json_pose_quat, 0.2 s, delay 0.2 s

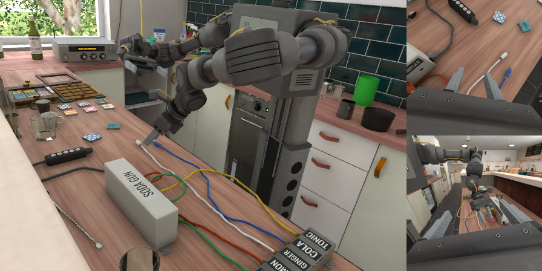R 471 -125 276, -12 99 -7, 97 13 21, 110. L 519 52 106, 42 -41 -81, -70 -71 -1, 46. Camera 775 854 526, -44 -79 -43, -89 45 9
{"right": {"position": [0.471, -0.125, 0.276], "rotation": [0.460, -0.427, -0.594, -0.504], "gripper": 0.110}, "left": {"position": [0.519, 0.052, 0.106], "rotation": [0.115, 0.879, -0.364, 0.288], "gripper": 0.046}}

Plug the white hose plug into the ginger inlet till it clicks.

{"left": {"position": [0.517, -0.034, 0.095], "rotation": [0.158, 0.812, -0.496, 0.264]}}
